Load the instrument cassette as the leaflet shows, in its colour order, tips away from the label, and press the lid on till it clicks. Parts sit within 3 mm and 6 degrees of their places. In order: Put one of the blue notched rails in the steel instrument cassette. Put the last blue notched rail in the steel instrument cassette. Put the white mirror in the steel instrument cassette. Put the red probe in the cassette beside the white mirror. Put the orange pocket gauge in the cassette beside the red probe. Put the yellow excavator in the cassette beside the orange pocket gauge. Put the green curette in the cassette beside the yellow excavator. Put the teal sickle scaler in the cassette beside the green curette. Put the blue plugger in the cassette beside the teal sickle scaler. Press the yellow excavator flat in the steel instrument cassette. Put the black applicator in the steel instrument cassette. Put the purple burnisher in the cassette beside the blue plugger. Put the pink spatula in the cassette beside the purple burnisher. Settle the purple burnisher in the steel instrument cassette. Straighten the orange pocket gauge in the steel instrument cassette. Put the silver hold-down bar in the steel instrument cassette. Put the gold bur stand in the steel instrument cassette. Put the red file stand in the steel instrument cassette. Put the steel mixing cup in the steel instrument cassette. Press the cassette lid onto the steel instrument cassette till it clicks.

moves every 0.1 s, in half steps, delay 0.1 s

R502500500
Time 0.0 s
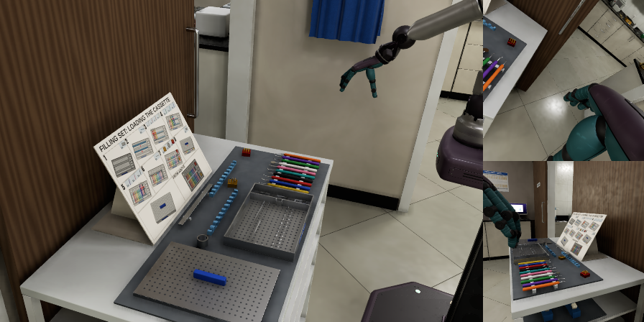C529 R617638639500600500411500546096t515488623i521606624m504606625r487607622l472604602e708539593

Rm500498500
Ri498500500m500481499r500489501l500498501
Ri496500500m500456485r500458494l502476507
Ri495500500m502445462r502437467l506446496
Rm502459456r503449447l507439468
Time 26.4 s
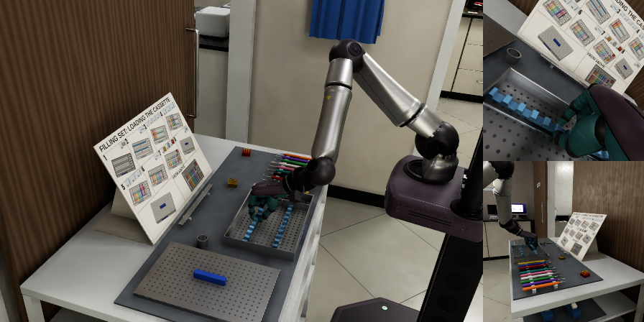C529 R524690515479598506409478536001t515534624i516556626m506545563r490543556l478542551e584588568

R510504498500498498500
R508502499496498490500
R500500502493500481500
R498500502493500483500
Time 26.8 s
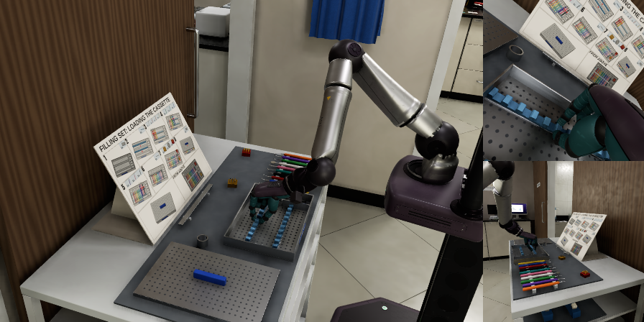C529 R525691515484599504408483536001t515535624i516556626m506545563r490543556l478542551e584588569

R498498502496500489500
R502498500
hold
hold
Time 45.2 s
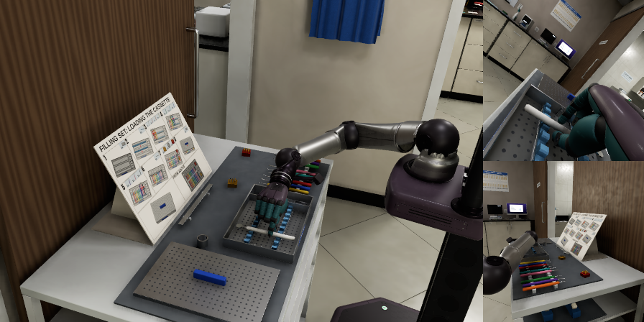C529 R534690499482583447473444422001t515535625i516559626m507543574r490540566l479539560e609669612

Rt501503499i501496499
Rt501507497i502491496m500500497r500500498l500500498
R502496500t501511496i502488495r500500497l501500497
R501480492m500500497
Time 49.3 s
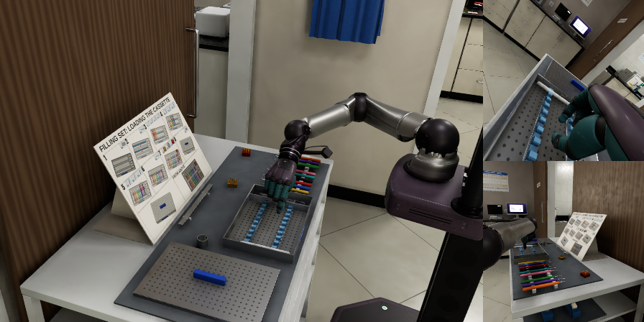C529 R543682522488595470468468411007t515531624i516563625m506543573r490540564l478539559e621644624

R551500629527498489500e584464526
R551498629527500489500e585466522
R551498629525500490500
R551498629525500490500
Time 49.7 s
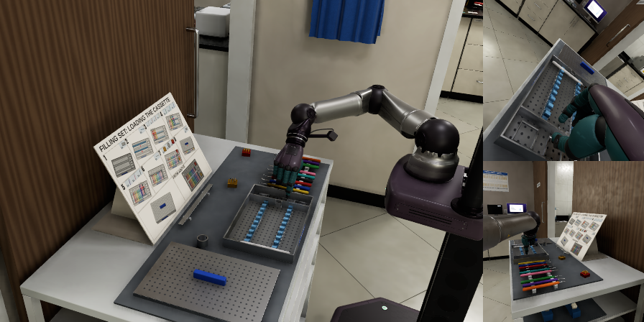C529 R552682545493599485467483407007t515531624i516563625m506543574r490540566l478539560e636639628

R548500622525498490500
R540510599521498490500e554476505
R528520570515498493500
R515520540
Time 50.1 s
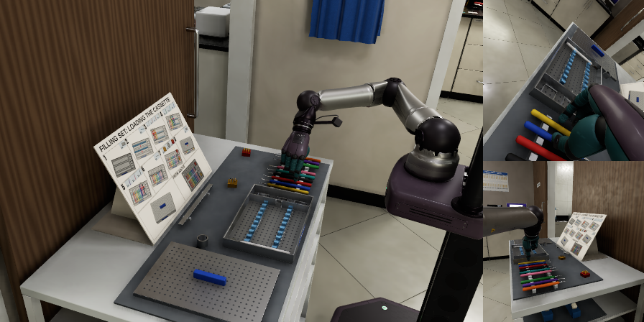C529 R559683565499600497467497406007t515531624i516563625m506543574r490540566l478539560e647634629

hold
hold
hold
hold
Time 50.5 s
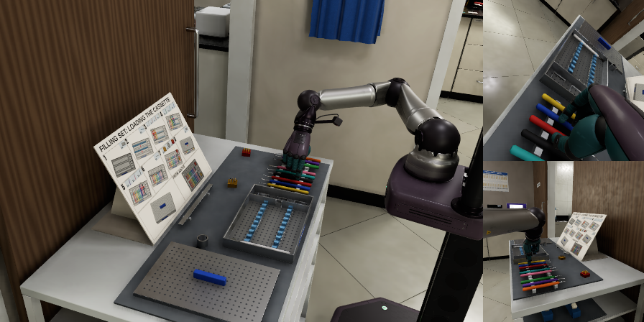C529 R560685569500600500467500406007t515531624i516563625m506543574r490540566l478539560e648634629

hold
R502500498
R501500496
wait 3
R490506504i500499500
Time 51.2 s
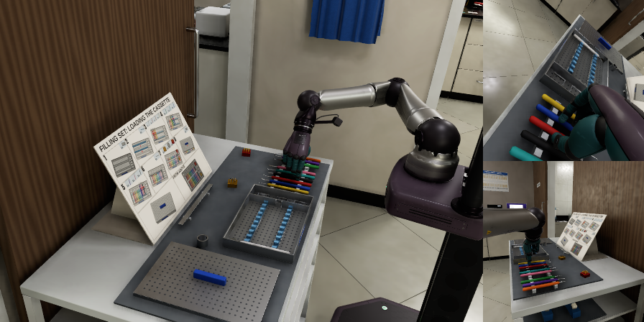C529 R560686568500600500467500406007t515531624i516563625m506543574r490540566l478539560e647634629

R481512507500502500500t500504499i500496499l501500499
R475520508t500502500i500498500l501500500
R479522506t500503499i500497499
R487524504t501506498i501494498m500500498r500500498l500501498
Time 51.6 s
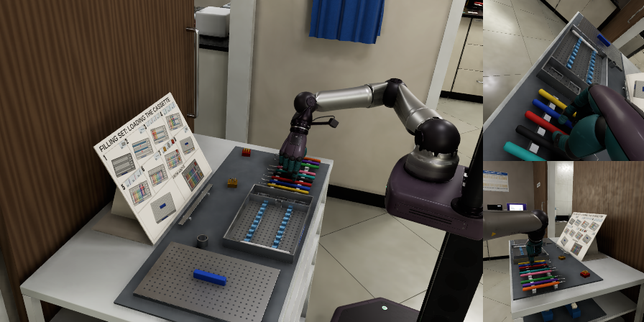C529 R557688570500600500466500406004t515533624i516561625m506543574r490540566l479539559e645635629

R494524501t500499500i500499500m500501500r500499500l500500501
Rt500502500i500497500m500500499r500500499l500500499
R502508498t500503500i500497500m500500497r500500497l500500498
Rt500504500r500500497
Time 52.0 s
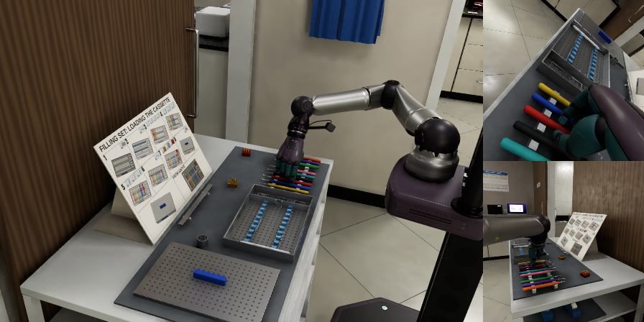C529 R556691570500600500466500406000t515535623i516557625m506543572r490540564l479539558e644637629

Rt501506498i501495498m500500497r500500497l501500497
Ri501495498m500500497r500500497l501501498
Rt500504499i500497499m500500497l501501498
Rt500502500i500498500m500500499r500500499
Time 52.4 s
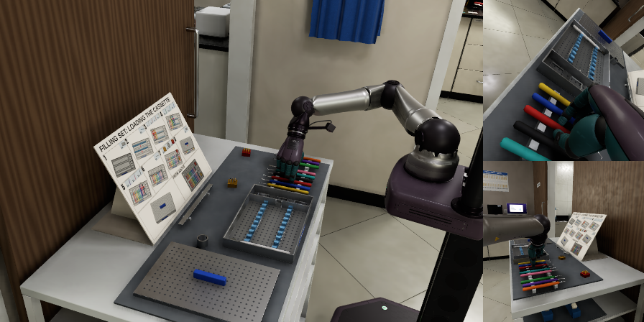C529 R556691570500600500466500406000t515536623i516557624m506544568r490540560l479540555e644637629

Rt500500501i500500501m500500502r500500502l500499501
Rt500498500i500501500
Rt500499500
hold
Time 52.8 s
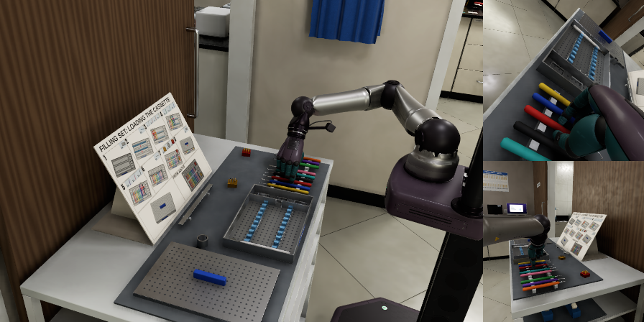C529 R556692570500600500466500406002t515534624i516558625m506544570r490540562l479539556e644637629

hold
hold
hold
Rt500498501i500498501m500500504r500500504l500500504
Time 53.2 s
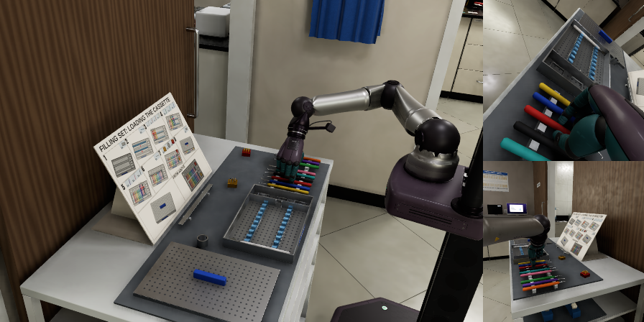C529 R556692570500600500466500406002t515534624i516558625m506544570r490540562l479539556e644637629

hold
Ri500496500
Rt500502500i500497499
Rt501507498i501494497m500500499r500500498l500500499
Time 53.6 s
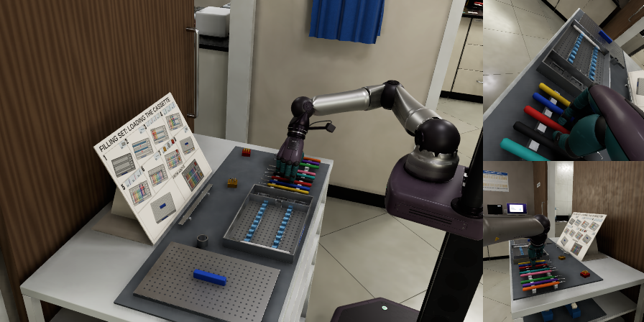C529 R556692570500600500466500406002t515533624i516557626m506544574r490540566l479539560e644637629

Rt502511496i502491496m500500497r500500497l501500497
R502490500t501511496
R502470500i502490497m500500497r500500497l501501497e498494502
R498452486t501510497i501490497m500500497r500500497
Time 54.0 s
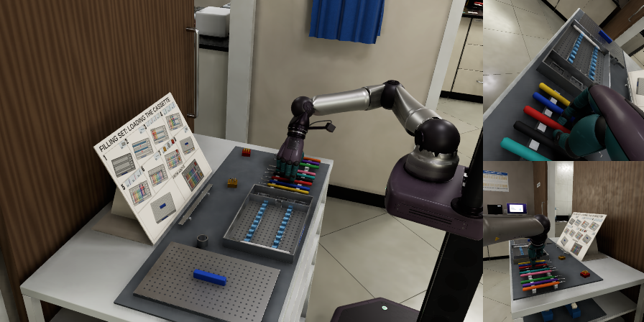C529 R556690570500600500466500406000t515536623i517557625m506544571r490540563l479539557e644636629

R486446456m500500497r500500497l500500498
R476456421m500500497r500500497l500500498
R467472390498500500500e421478487
R462488375496500503500m500500497r500501497l500501498
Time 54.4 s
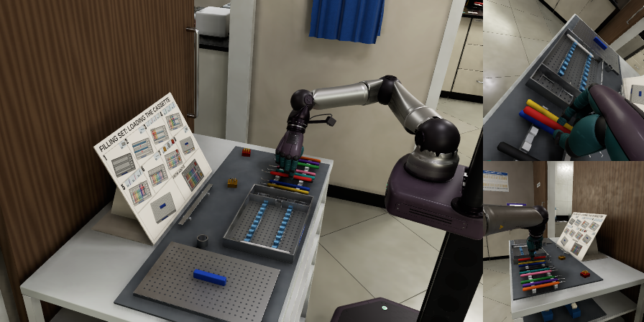C529 R552683560500600500466500406000t515535624i516556625m506544567r490540559l479540554e636631628

R461496367
R461498367496500503500e395484468
R460498365m500500497r499501499l500501498e392482460
R461498367496500503500e392482452
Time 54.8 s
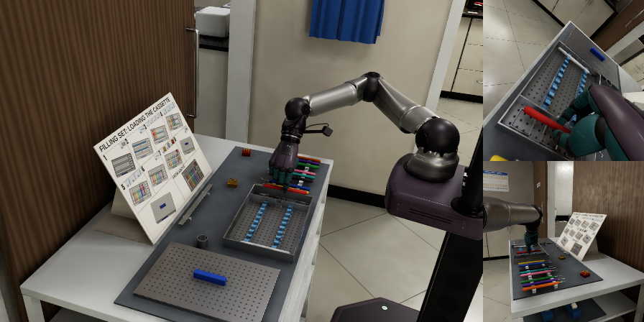C529 R545682537499600498466498406000t515535624i516556625m507544565r490541557l479541552e618628623

R462498366e393478444
R462498366496500503500m500501499r500501499e393484435
R462498366496500503500
R461498367496500503500
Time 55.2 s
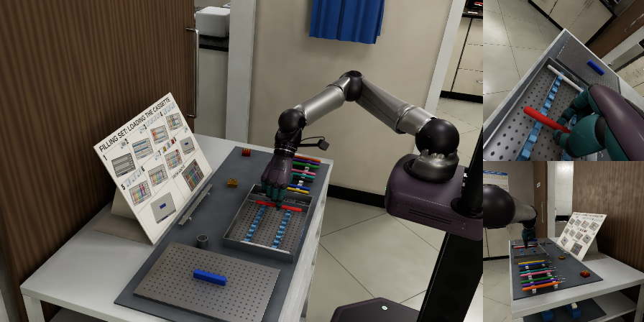C529 R539682514499600497467496406000t515535624i516556625m507545563r490542556l478542551e600625612

R461500369496500503500e406486417
R465502382496500503500e419496421
R474516409
R484522442498500502500
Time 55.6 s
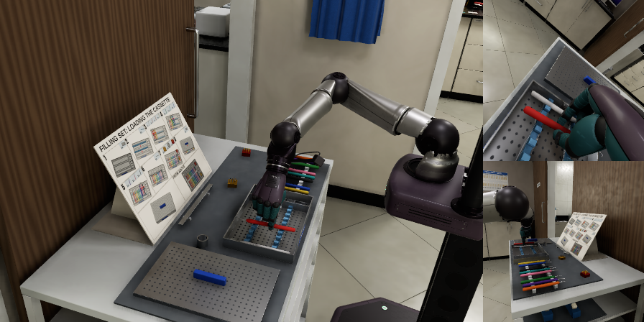C529 R532683493498600495467495406000t515535624i516556625m507545563r490542556l478542551e585623598

R493518471
hold
hold
hold
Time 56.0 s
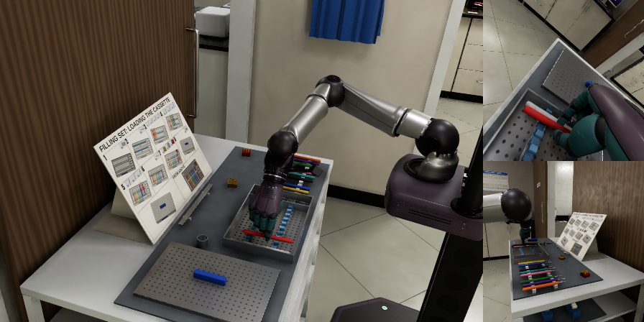C529 R531686489497600495467494406000t515535624i516556625m507545563r490542556l478542551e582623595

hold
hold
R503496504
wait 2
R504498501
hold
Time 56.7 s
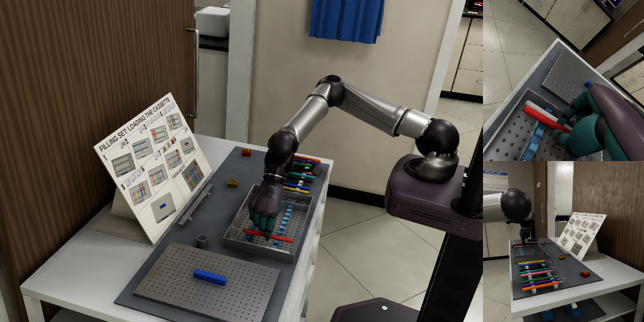C529 R531686490497600495467494406000t515535624i516556625m507545563r490542556l478542551e583623595

hold
R502498502
hold
R502508502498502500500
R502520502498504500500
R502526502
R502524500
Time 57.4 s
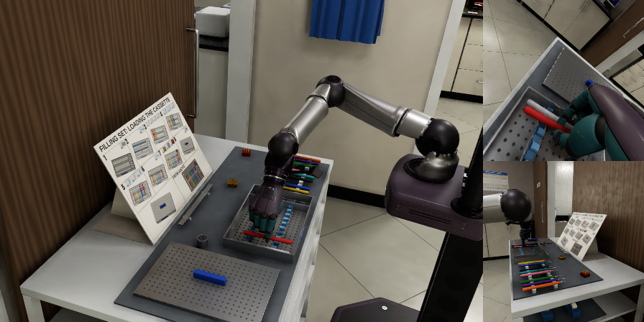C529 R531688490497600494465493406000t515535624i516556625m507545563r490542556l478542551e583624596

R504514499500502500500
hold
hold
R502500502
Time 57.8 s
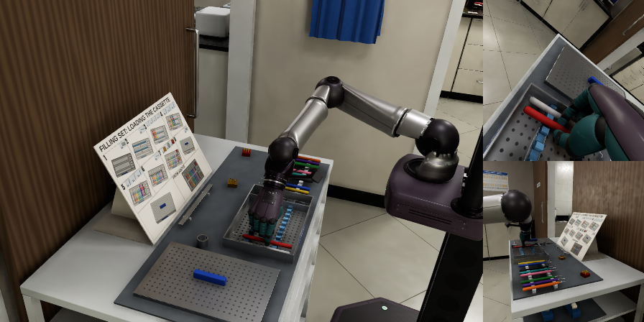C529 R531690490497600494465493407000t515535624i516556625m507545563r490542556l478542551e583624595

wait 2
Rt501506499i501494498
Rt500501500i500499500
Rt500498500i500502500
R502496502
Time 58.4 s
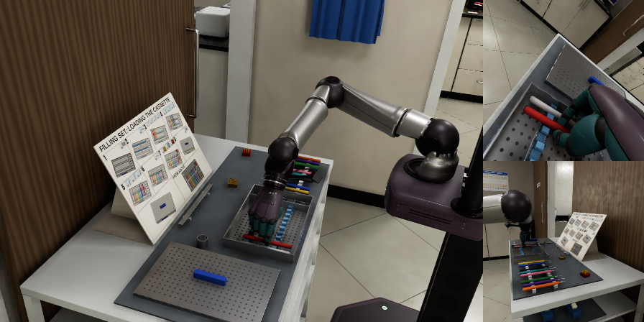C529 R531690490497600494465493407002t515534624i516557626m507545563r490542556l478542551e583624595

R505478503
R506460509502500500500e510488510
R517454538t500501500i499502500m500500502r500499502l500499501
R528460570m500497504r500497503l501497503
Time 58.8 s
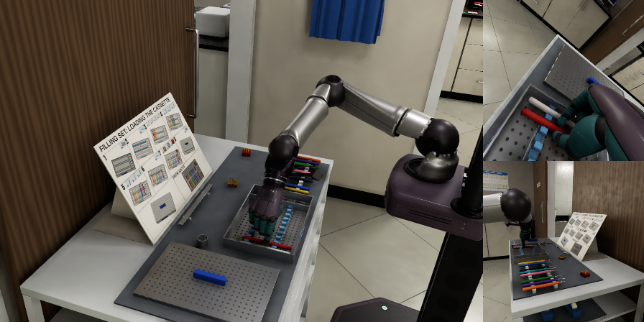C529 R531687491497600495465494407003t515533624i516558625m507545563r490542556l478542551e584623597

R538474603m500500505r500499506l501498505
R545486618t500499500i500501500m500498505r500499504e587512582
R548496624502498498500t500499501m500500507r500500503l500500502e596522583
R550498625r500500502l500500502e601526576
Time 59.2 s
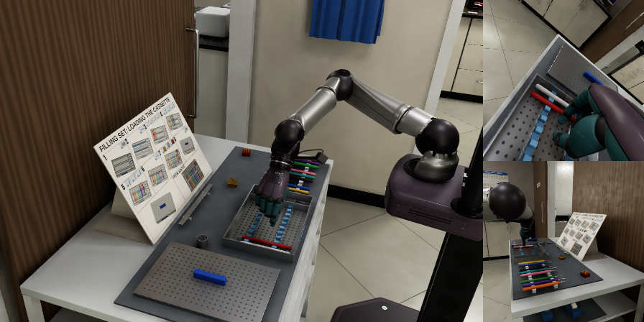C529 R537682508497600495465494407003t515534624i516560625m507543569r490540562l479539556e598623611

R550498625m499501504r500500502e608524571
R550498625502500500500r500500502l500500502e613524564
R548500626r500500502l500500502e611524552
R548500626504500499500m500500501r500500502e611526546
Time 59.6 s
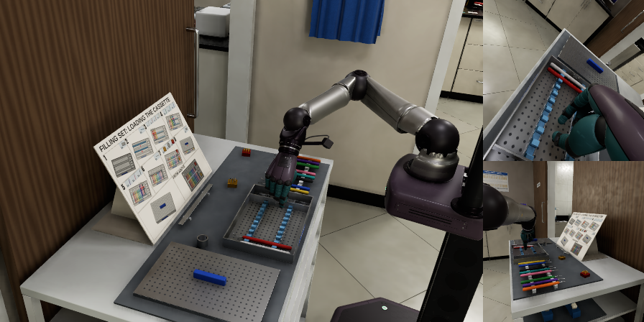C529 R545682529497600496465495406004t515533625i516560625m506544574r490540564l478539558e617627622

R548498626e612526537
R548498626502498498500l501500501e606526528
R548500626502498498500e603524521
R546500626e598516513
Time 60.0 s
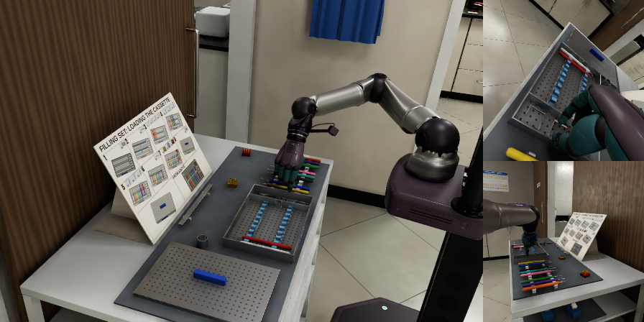C529 R553682551498600497465496406004t515533625i516560625m506544574r490540566l479539559e637632628

R546500624504500497500e595516510
R548498624e590518505
R548498624
R548498626502498498500
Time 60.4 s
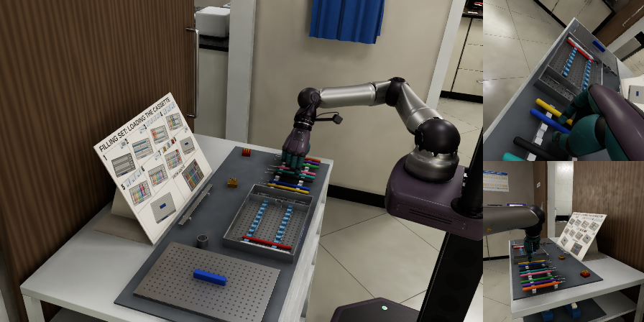C529 R561682572498600498466497406004t515533625i516560625m506544574r490540566l479539560e653635630

R546500624e562510495
R546500624504498497500e558510496
R546500622
R545500616
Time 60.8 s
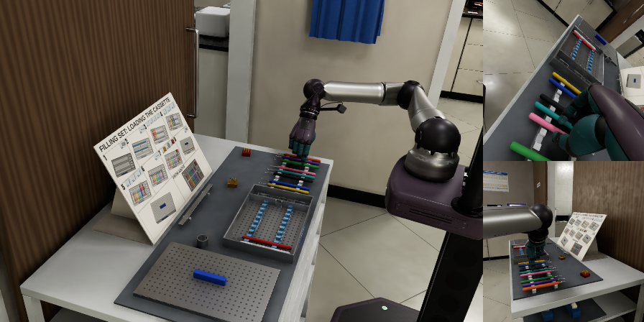C529 R569682594499600498466498406004t515533625i516560625m506544574r490540566l479539560e664637629

R536510591
R525520563
R514520532
R506510513
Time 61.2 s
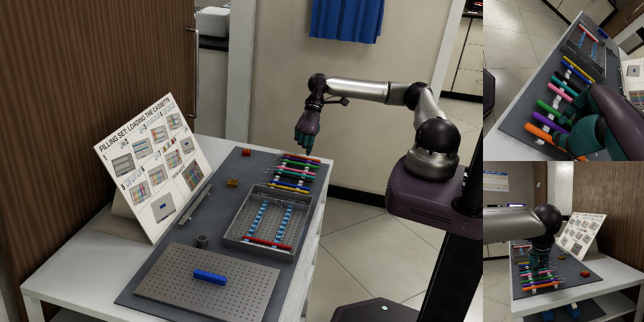C529 R574685609499600499467499406004t515533625i516560625m506544574r490540566l479539560e668637628

hold
hold
hold
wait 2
R501498494
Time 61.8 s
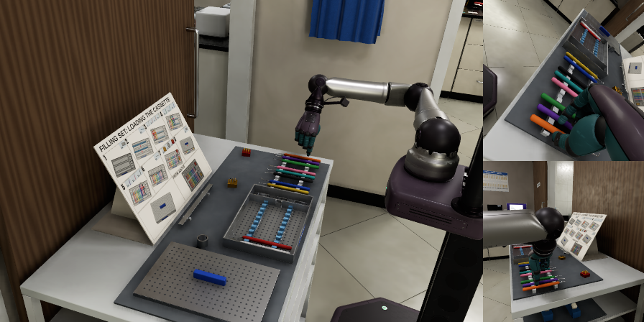C529 R575685610500600499467499406004t515533625i516560625m506544574r490540566l479539560e668637628

hold
hold
hold
hold
R490506502e488510502
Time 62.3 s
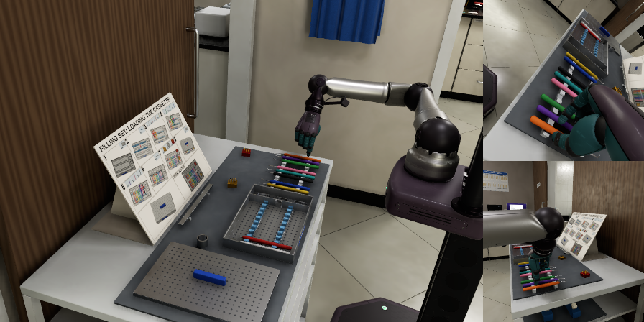C529 R575685610500600499467499406004t515533625i516560625m506544574r490540566l479539560e668637628

R480512503502500500500e478512504
R475520506
R477522506
R485524505
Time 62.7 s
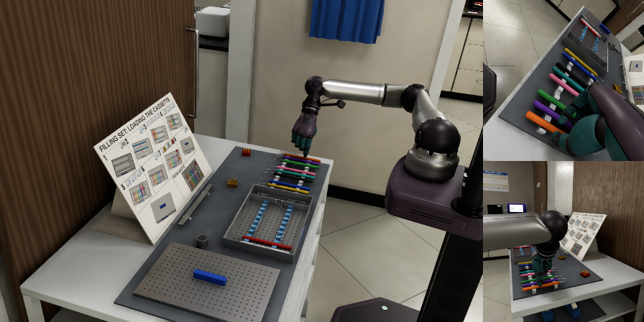C529 R571688611500600500467500406004t515533625i516560625m506544574r490540566l479539560e664639629

R492524501
hold
R500508498
hold
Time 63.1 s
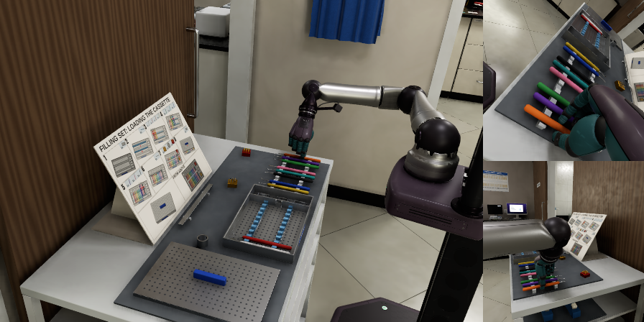C529 R570691612500600500467500406004t515533625i516560625m506544574r490540566l479539560e663640629

R502500498
hold
hold
hold
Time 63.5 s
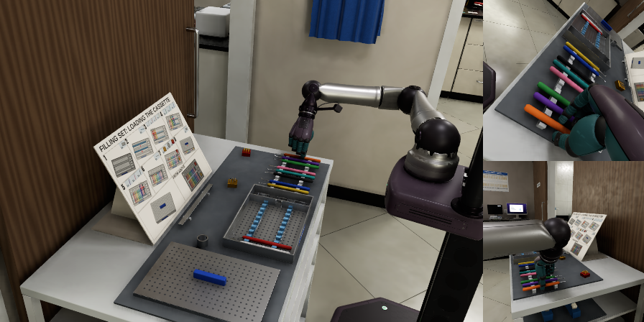C529 R570692612500600500467500406004t515533625i516560625m506544574r490540566l479539560e663640629

Rt500506500i500496501
Ri500496500
Rt501506500i501494500
Rt501504498i501495498
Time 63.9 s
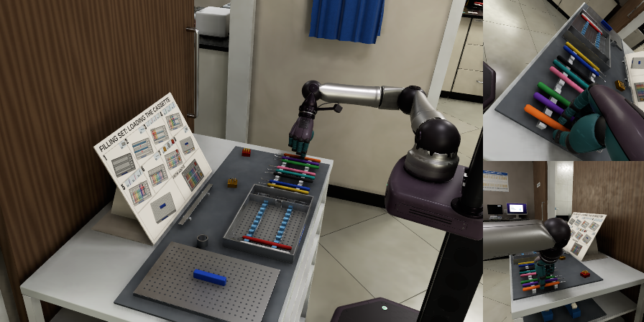C529 R570691612500600500467500406000t515536625i516559626m506544574r490540566l479539560e663640629

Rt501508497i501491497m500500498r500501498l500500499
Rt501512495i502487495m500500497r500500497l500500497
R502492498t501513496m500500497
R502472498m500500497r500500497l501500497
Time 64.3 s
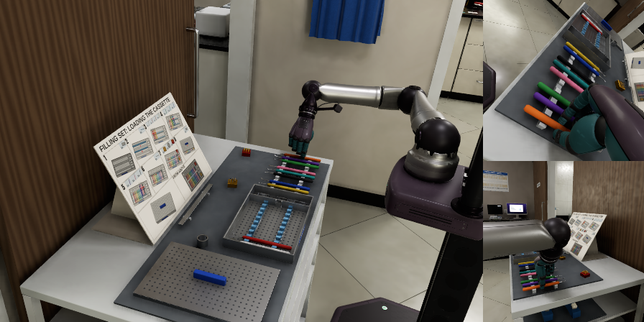C529 R570691611500600500467500406000t515537624i516557626m506544572r490540563l479539557e663640629

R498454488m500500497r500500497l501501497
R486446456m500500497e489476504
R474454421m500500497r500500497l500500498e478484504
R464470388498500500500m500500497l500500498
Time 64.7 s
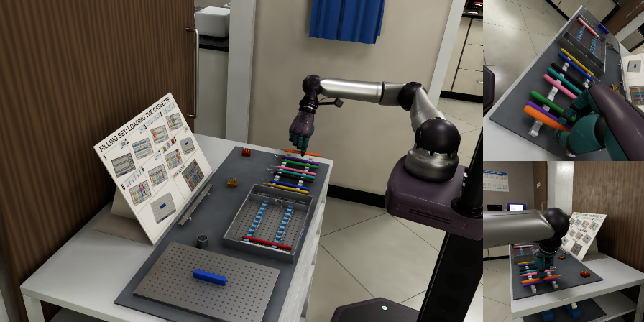C529 R568684606500600500467500406000t515541623i517552624m506544568r490540560l479540554e661637629

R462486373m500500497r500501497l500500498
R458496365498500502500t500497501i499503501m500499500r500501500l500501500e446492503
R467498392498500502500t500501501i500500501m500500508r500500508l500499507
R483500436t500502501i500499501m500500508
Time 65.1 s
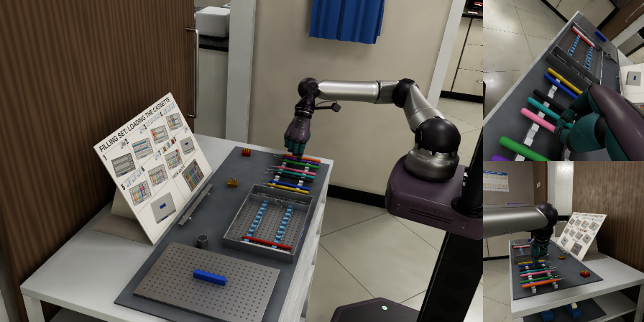C529 R561682585500600500467500406000t515540624i516554625m506543568r491540560l479540555e653635630

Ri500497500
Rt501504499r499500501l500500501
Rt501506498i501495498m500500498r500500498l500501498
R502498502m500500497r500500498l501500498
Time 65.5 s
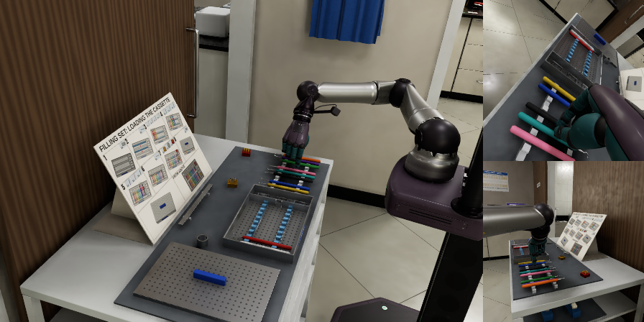C529 R561682582499600499467499406000t515542625i516553626m506544574r490540565l479539559e652635630

R511498516494500503500t501502499i501498499m500500498
R521498537487500504500t500496500i499503500m500500501r500500501l500500501
R538498568475500508500t500492500i499507500m500500503r500500502
R551498593465498510500t500492500i499507500e571570490
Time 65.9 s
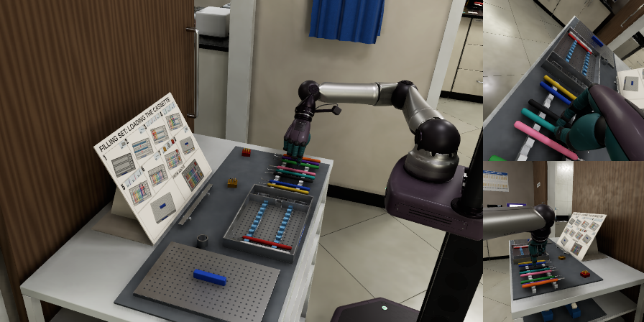C529 R563682587497600492467492406000t515539624i516556625m506544573r490540565l479539559e658638629

R560496611460498513500l500500501e568580484
R560498613458498513500e554576482
R551508595466498512500
R536520567475498508500
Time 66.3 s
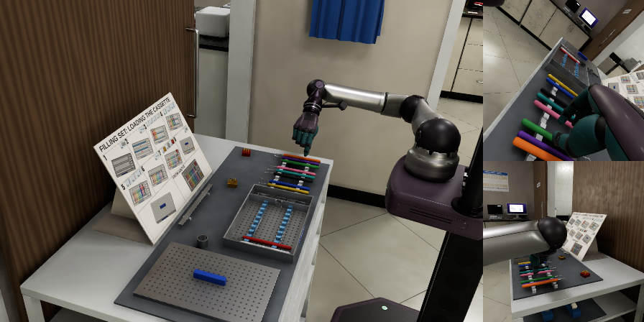C529 R573682605489595469469467411004t515533624i516560625m506544574r490540566l479539560e668651627

R520520535
R511512514
hold
R502500500500500500500
